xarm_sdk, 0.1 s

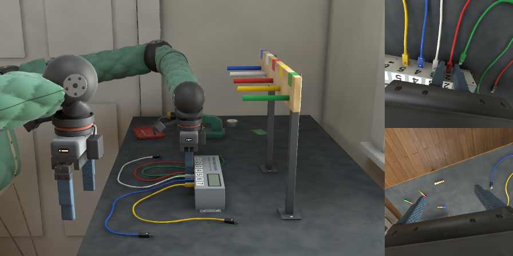R 592 -583 173, 0 0 -100, 0 100 0, 110. L 743 -86 37, 0 0 -100, -9 100 0, 20. Camera 856 -1351 528, -8 96 -28, 100 8 -1
right.set_servo_cartesian([592.3, -583.4, 173.4, 179.9, -0.1, -180.0])
right.set_gripper_position(850)
left.set_servo_cartesian([742.9, -86.5, 37.4, 179.9, 0.0, -175.1])
left.set_gripper_position(153)

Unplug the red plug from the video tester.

right.set_servo_cartesian([592.3, -583.4, 173.4, 180.0, -0.1, -180.0])
left.set_servo_cartesian([743.2, -86.0, 37.8, 180.0, 0.0, -175.1])
left.set_gripper_position(0)
